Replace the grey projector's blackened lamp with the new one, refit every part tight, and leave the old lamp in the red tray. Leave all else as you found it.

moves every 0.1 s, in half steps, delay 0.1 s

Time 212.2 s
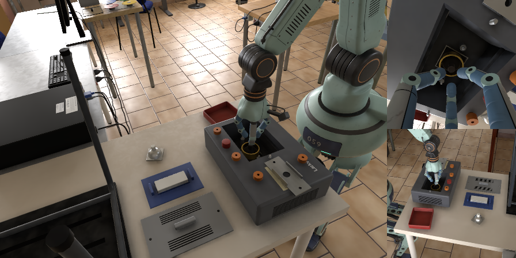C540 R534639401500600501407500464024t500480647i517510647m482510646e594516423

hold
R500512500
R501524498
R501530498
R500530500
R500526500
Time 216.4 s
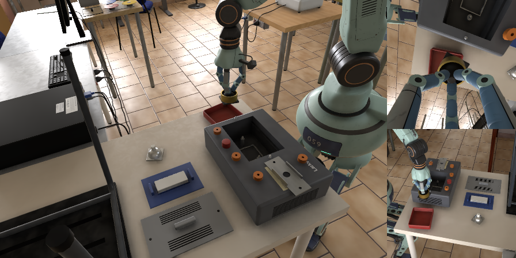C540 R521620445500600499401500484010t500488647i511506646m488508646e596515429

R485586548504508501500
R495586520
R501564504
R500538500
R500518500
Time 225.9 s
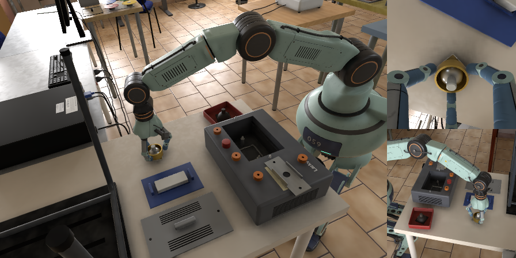C540 R453658413501600501403501474060t500462647i533519646m467519647e535569422

Rm499501500
Ri501500500
hold
R500498500
R500492500
R500484500499500502500
R499478502
R500474500t500506500i495497500m505497500
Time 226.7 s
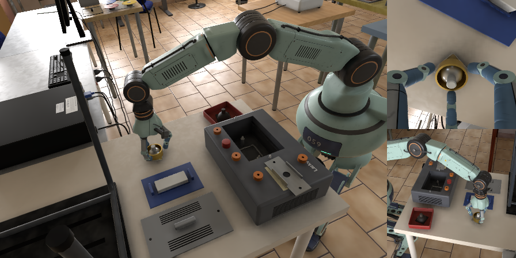C540 R453656413500600501403500474063t500460646i534520646m466520647e536567423

R498478499t500512500i490494500m510494500
R500486500t500512500m510494500
R500494500t500512500i490494500m511494500
R500498500t500502500i498499500m502499500
Rt500504499i494497499m506497498
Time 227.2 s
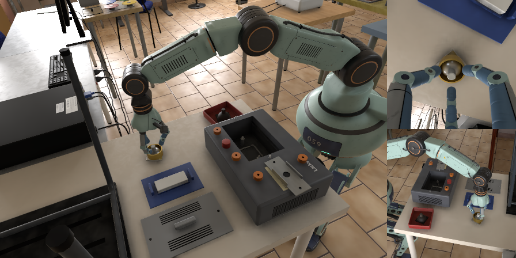C540 R453651413500600501403500474040t500473647i525514646m475514647e536566423

R500502500t500504500i496498500m504498500
hold
R500502500i497498501m503498501
R500502500t500503499i495497498m505497498
R500504500t500501500i499500500m501500500
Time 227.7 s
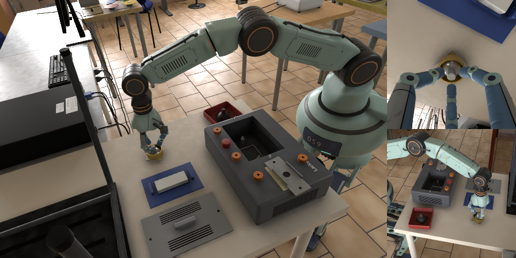C540 R453652413500600501403500474028t500478647i520511646m481511647e536566423

hold
R500502500i501501501m498501501
R500502500
hold
hold
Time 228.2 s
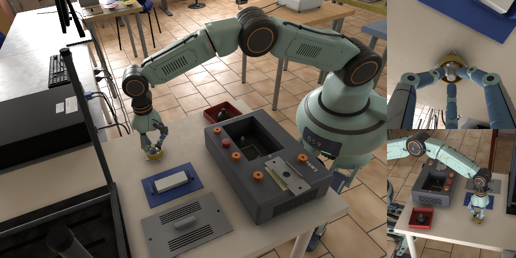C540 R453652413500600501403500474026t500479646i518511646m482511646e536566423

hold
R500504500
R500506500t500505500i496497500m504498500
R500506500
Rt500505500i496497500m504497500
Rt500505500i496498500m504497500
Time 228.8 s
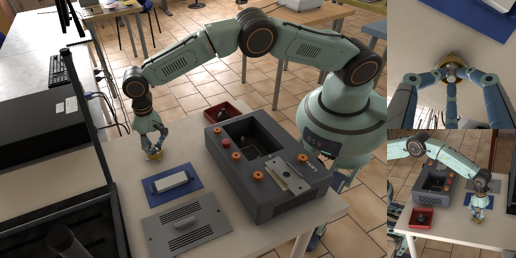C540 R453653413500600501403500474020t500483647i516509647m484510647e536566423

Rt500505500i496498500m504497500
Rt500501500i495498500m505498500
Rt500501499i498499499m502499499
Rt500505497i494496496m507496496
Rt500510495i489494493m511494493
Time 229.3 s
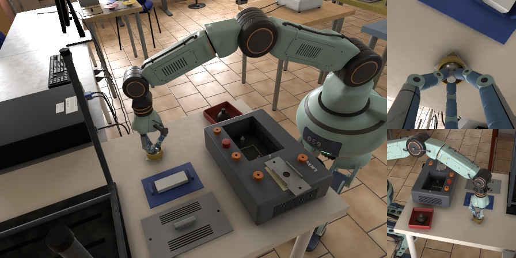C540 R453653413500600501403500474013t500485647i513507647m487507647e536566423

Rt500512495i486492492m514492492
hold
hold
R500486500t500510495
R500468500
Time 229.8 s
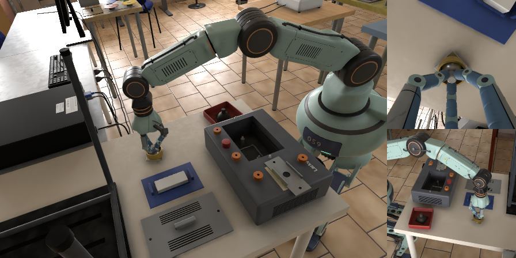C540 R453653413500600501403500474010t500487646i512507646m488507646e536566423

R500442500
R501416498
R507392498
R520388499498498499500
R549406494499492497500
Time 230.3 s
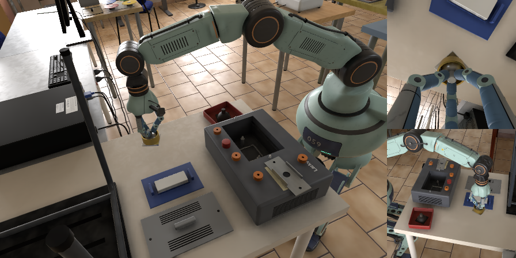C540 R453635413500600501403500474010t500487646i512507646m488507646e539560423

R581430488501488498500
R607460485502484501500
R621486484500482500500
R623498482501482498500
R623500482501482498500
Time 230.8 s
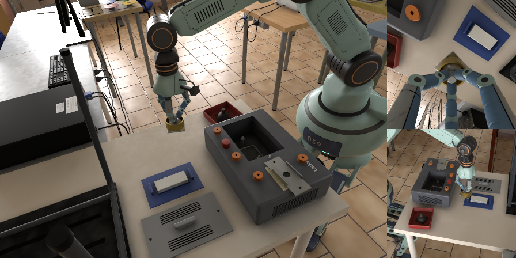C540 R480619409499600500408499461010t500487646i512507646m488507646e560535422

R623500482501482498500
R625500483501482498500
R623500482501482498500
R623500482499482497500
R614502483499484497500
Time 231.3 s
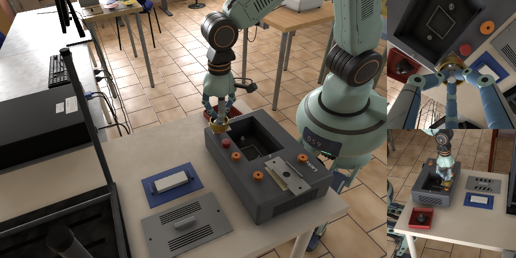C540 R514619404499600501416499445010t500487646i512507646m488507646e588518423

R603512484501484498500
R574540488501488498500
R541568493
R514586497m512491492
R503586499
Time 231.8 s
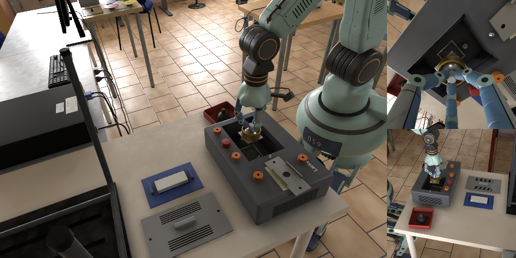C540 R534628401499600501422500437010t500487646i512507646m488507646e601514426

R500564500
R500538500
R501516503
R500504500
hold
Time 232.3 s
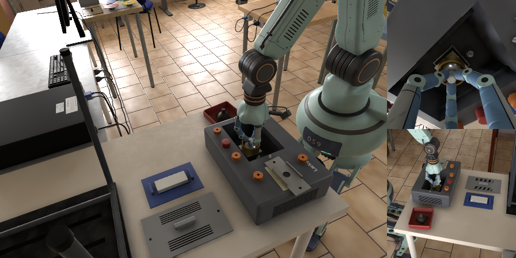C540 R534643401500600501422500437010t500487646i512507646m488507646e591517422

hold
R500508500501500498500
R500516500501502496500
R500520500
R500516500501502498500
R500514500
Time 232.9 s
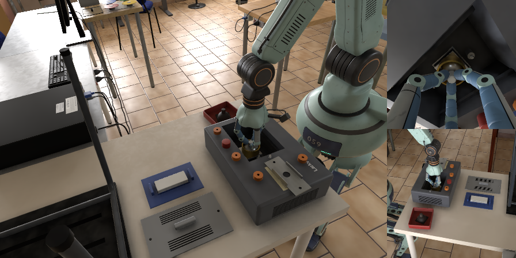C540 R534646401501600501422502438010t500487646i512507646m488507646e589518421

R500512500
R500508500
hold
hold
Rt500505498i494496497m506496497
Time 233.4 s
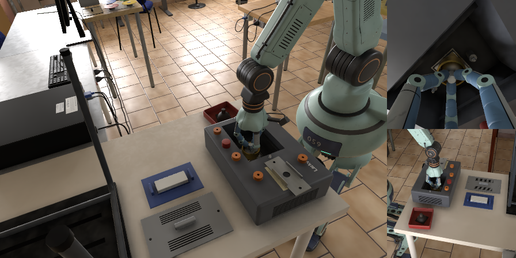C540 R534648401502600501421502438012t500487647i512507646m487507646e587519420

Rt500501500i499500500m501500500
Rt500498500i502501500m498501500
Rt500496500i504502500m497502500
Rt500494499i505503499m495503499
Rt500494500i505503500m495503500
Rt500497500i502502500m498502500
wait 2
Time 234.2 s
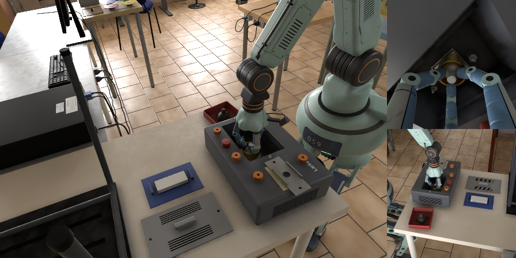C540 R534648401502600502421502438024t500480647i517510646m483510646e586519420

hold
R500494500
R500482500
R500466500
R500452500
R502440501t500488500i511506500m489506500
R503432499t500476500i521512500m479512500
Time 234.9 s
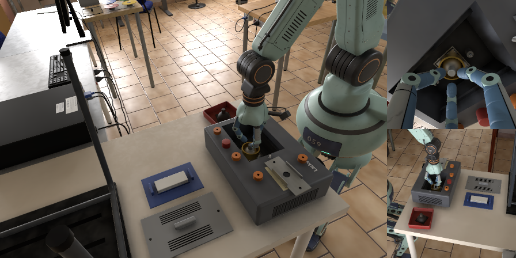C540 R534641401502600501421502438024t500480647i517510646m483510646e591517422

R505438487500502500500t500476500i521512500m479512500
R510456465500508500500
R517472440500514500500i507504500m493504500
R526488416500518500500
R530496398499520502500t500499500
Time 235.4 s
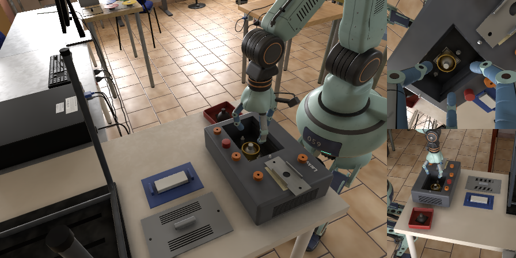C540 R537627394501600502418502443073t500455647i538523646m462522646e600514425

R535498391497522501500
R532498399498522499500
R527498412498518499500
R520500433497514501500
R514500456497510501500
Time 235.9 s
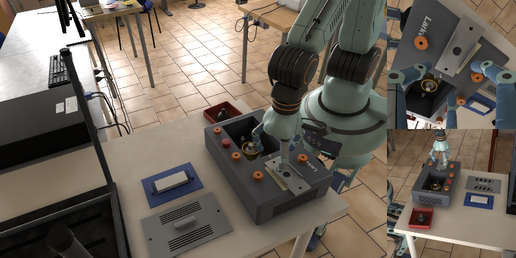C540 R545626367500600502408501460075t500454647i539523647m461523647e596516418

R508500477
R503500492
hold
hold
R500508500
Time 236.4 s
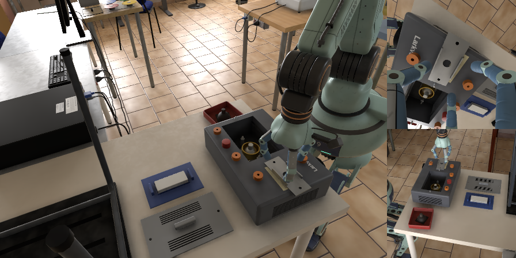C540 R547626360499600501407500464075t500454647i539523647m461523647e596517416

R501516498500496500500
R503526499500492500500
R503534499500490500500
R503530499
R501524498500498500500
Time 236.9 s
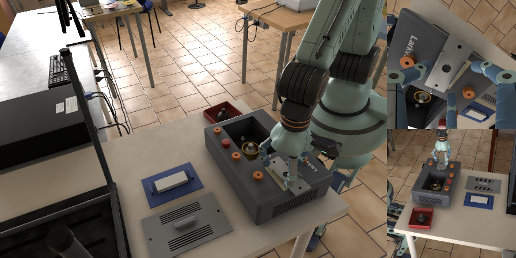C540 R547633360500600501409500459075t500454647i539523647m461523647e594518414

R500518500500498500500
R500514500
R500508500
hold
hold
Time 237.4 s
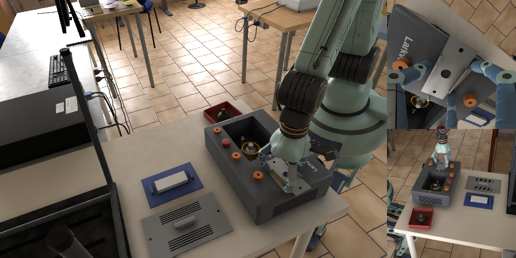C540 R547636360500600501409500458075t500454647i539523647m461523647e592520412

Rt500505500i496497500m504497500
hold
Rt500505500i496497500m504497500
Rt500505500i496498500m504498500
Rt500501500i496498500m504498500
Ri496497500m501500500
Rt500503499i497498499m503498499
Rt500509498i492495498m508495498
Rt500513497i487493496m514491496
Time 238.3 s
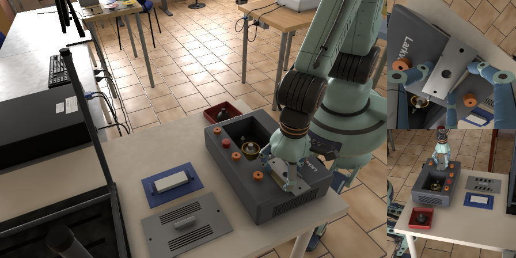C540 R547636360500600501409500458065t500459647i534520647m465520647e592520412

Rt500513497i487492496m514491496
Ri487491496
Rt500513497i489491497
Ri493488497m504492498
Ri494487497m502492499
hold
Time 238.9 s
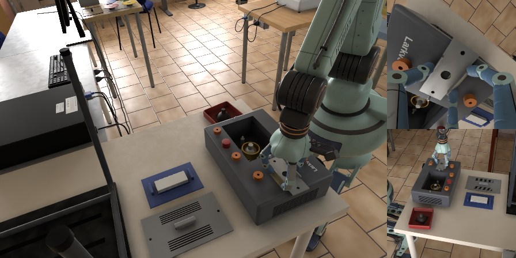C540 R547636360500600501409500458057t500460647i529521646m473519645e592520412

R500498500
R500488500t500513497i495486497m502491499
R500474500
R498460506
R495452515i496486497m500492499
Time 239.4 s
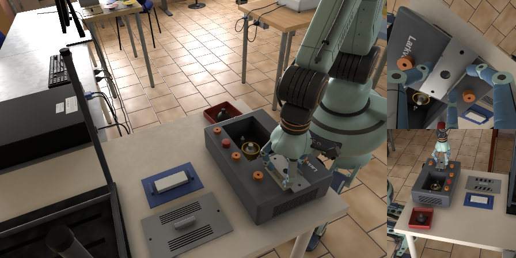C540 R547632360500600501409500458057t500458647i530520646m473518646e593519413

R486466540500502500500
R475486565500504500500
R465498585500504500500
R460500600501506498500
R458500606502506501500m499491499
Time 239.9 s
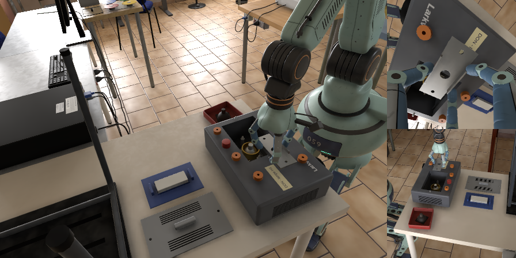C540 R541627376500600500408500461057t500458647i530519646m473518646e598516421

R459502602502504501500
R467518586502504501500
R475536563502504501500
R485558537
R495568513
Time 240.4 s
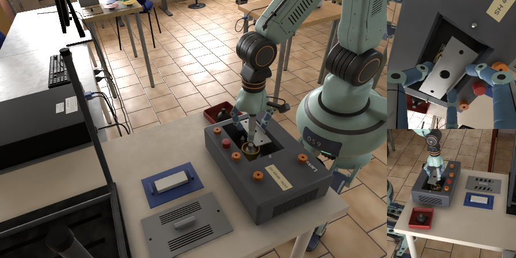C540 R532632399500600500407500464057t500458647i530519646m472517646e597515424

R499556502i496488498m498492499
R500534500
R502516501
hold
hold
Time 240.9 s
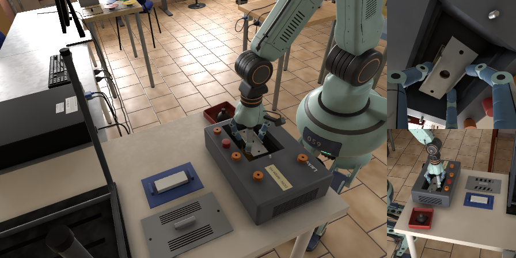C540 R532643400500600501407500464057t500458647i529519646m472517646e589518421

R499506496502494501500
R498512493504488501500
R498518495502490501500
R501520498
R500518500
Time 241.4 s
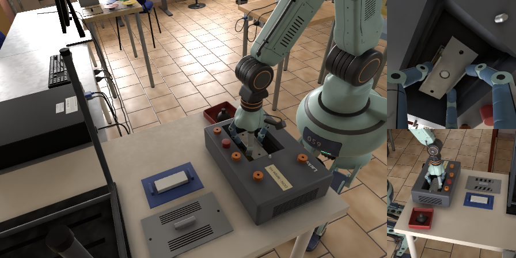C540 R532646399500600502409501459057t500458647i529519646m472517646e588519420

R500516500
R500510500
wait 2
Rt500511498i497491498m500496499
Rt500504500i499497500m500498500
Rt500499500i501501500m499500500
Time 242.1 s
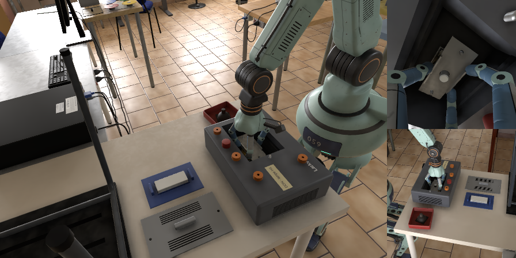C540 R532649399500600502409500459057t500457647i529519646m472517646e585520419

Rt500497500i503502500m497501500
Rt500495500i505502500m495502500
Rt500495499i510504500m489506500
Rt500497500i508503501m490505501
Rt500502500i506502501m493504501
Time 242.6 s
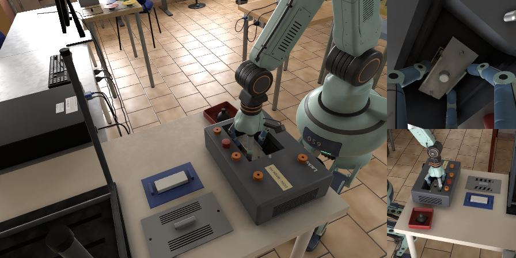C540 R532649399500600502409500459068t500452647i534521646m467519646e585520419

Ri502500500
hold
R500498500
R500488500
R500476500
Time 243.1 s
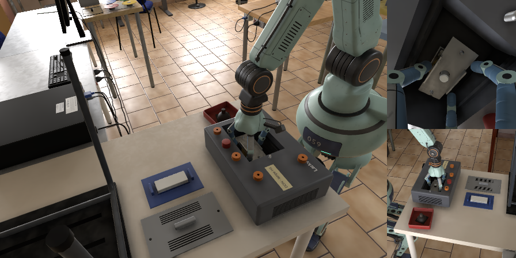C540 R532649399500600502409500459075t500454647i539523646m460523647e585520419

R500460500
R500446500t500506500i495497500m505497500
R500438500500498500500t500512500i490494500m510494500
R497436501501494498500t500512500i490494500m510494500
R488446504501480496500t500513500i490494500m511494500
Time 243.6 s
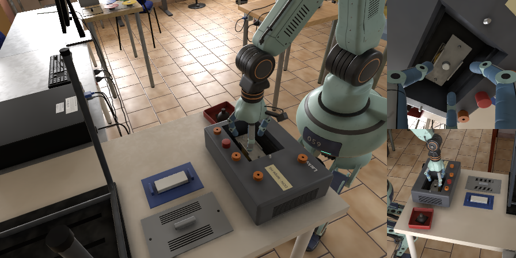C540 R532637399499600502409500458066t500459647i536521646m464521647e593516422

R476460508502462494500t500513500i490494500m511494500
R464478511505446493500t500505500i493496500m507496500
R457492512507434492500t500504498i495497498m506497498
R455500514510426491500t500503500i497498500m504497500
R452502515511424493500t500505499i497498499m504497499
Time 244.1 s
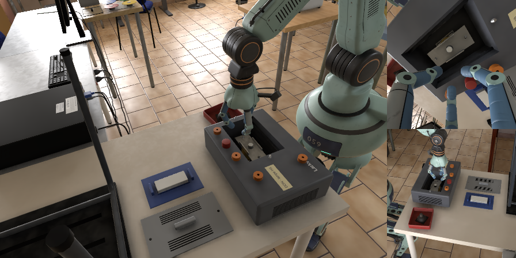C540 R526627401503600505428505431038t500474647i523514646m477514647e592517422

R452500515510424495500t500508498i493496498m508495497
R457500514511424498500t500501500i498499501m501500500
R461502514511432498500t500502500i498499500m503498499
R464502511511440500500t500497502i503502502m497502502
R476506508506458500500t500498501i501501501
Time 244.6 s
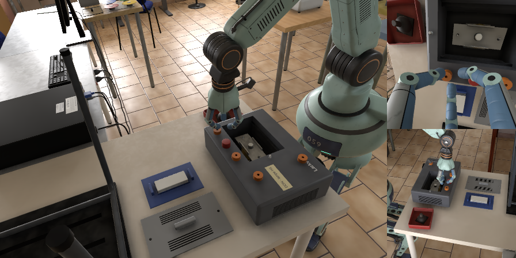C540 R512627406501598518497518402026t500479646i519511646m482510645e583521419

R486506503504476501500
R493504502
hold
hold
R502500501500500500500
R502502501
